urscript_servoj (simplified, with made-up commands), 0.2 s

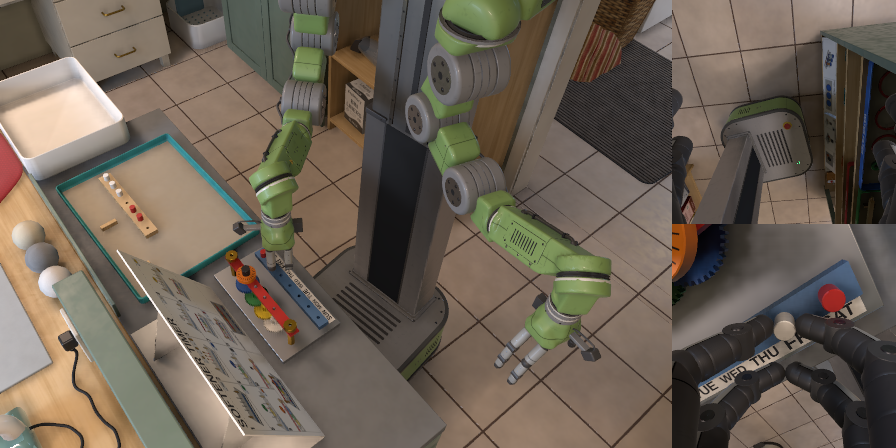R joints -34 -25 70 61 130 135 -66, 393 12 44, 0 0 -100, -64 -77 0, 13, tips 18 -14 146, 18 15 147, -18 8 146, -18 -7 146. L joints 65 -23 83 53 118 151 -144, 246 556 125, 0 0 -100, 96 -29 0, 126, tips 18 74 147, 18 -74 147, -18 -74 147, -18 74 147. Torso joints 787. Base. Camera 905 618 1135, -48 -42 -77, -68 73 2
right: servoj([-0.5900, -0.4413, 1.2213, 1.0699, 2.2660, 2.3480, -1.1584])
right: rq_move(229)
right: set_thumb([0.018, -0.014, 0.146])
right: set_index([0.018, 0.015, 0.147])
right: set_middle([-0.018, 0.008, 0.146])
right: set_ring([-0.018, -0.007, 0.146])
left: servoj([1.1374, -0.3964, 1.4573, 0.9234, 2.0516, 2.6287, -2.5200])
left: rq_move(0)
left: set_thumb([0.018, 0.074, 0.147])
left: set_index([0.018, -0.074, 0.147])
left: set_middle([-0.018, -0.074, 0.147])
left: set_ring([-0.018, 0.074, 0.147])
set_torso([0.787])
set_base([0.000, 0.000, 0.0000])

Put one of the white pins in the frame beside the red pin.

right: servoj([-0.5753, -0.4603, 1.3090, 1.0459, 2.2096, 2.4286, -1.2300])
right: rq_move(210)
right: set_thumb([0.018, -0.019, 0.146])
right: set_index([0.018, 0.021, 0.147])
right: set_middle([-0.018, 0.016, 0.146])
right: set_ring([-0.018, -0.015, 0.146])
left: servoj([1.1377, -0.3984, 1.4586, 0.9246, 2.0514, 2.6290, -2.5205])
